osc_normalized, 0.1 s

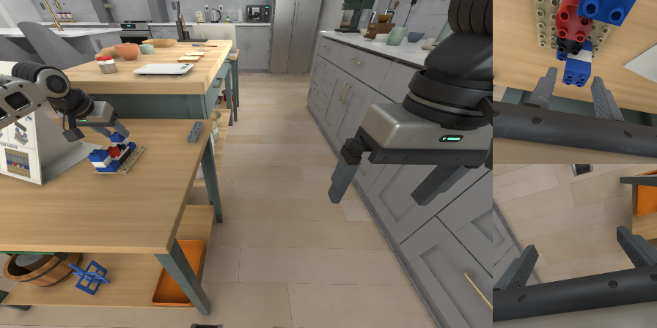R 291 -179 162, 0 0 -100, 0 100 0, 110. L 595 423 70, 50 1 -87, -1 100 0, 48. Base. Camera 125 2 355, 76 2 -65, 3 -100 0

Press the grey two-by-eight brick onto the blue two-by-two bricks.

[0.000, 0.000, 0.000, 0.000, 0.000, 0.000, -1.00, -0.002, -0.041, 0.065, 0.006, 0.042, -0.113, 0.12, 0.000, 0.000, 0.000]
